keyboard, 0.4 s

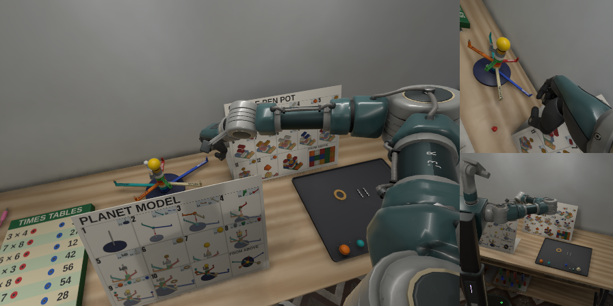R -51 536 444, 2 100 -1, -70 2 71, 9, tips 17 30 106, 18 64 108, 6 43 74, -10 40 66, -22 39 60. Base. Head -24 50. Camera 706, 0 77 64, 100 0 0

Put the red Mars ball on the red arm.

> a7 f15 w1 q12
